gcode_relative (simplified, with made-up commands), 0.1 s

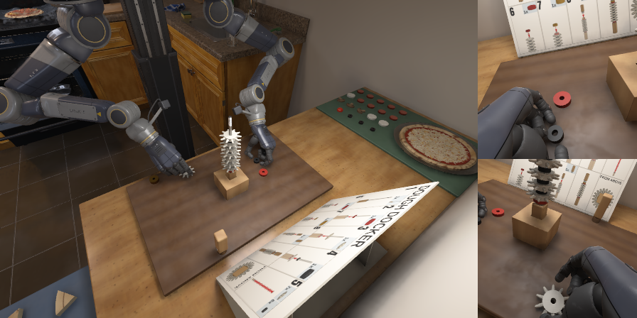R 388 -108 48, -3 40 -91, 100 7 0, 30, tips 15 15 125, 15 78 126, 6 43 74, -10 40 66, -21 40 59. L 474 122 13, 11 -40 -91, -97 -26 0, 19, tips 17 -23 106, 17 -71 108, 7 -44 74, -10 -40 66, -22 -39 60. Base. Camera 878 -225 584, -57 39 -72, 55 84 2

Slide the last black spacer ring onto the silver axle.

T1 G91 G1 X0.5 Y-0.5 Z-0.5
T2 G91 G1 X0.0 Y0.0 Z0.0 A0.0 B0.0 C0.0 S20.5
T2 M100 (thumb) -1.1 0.7 0.7
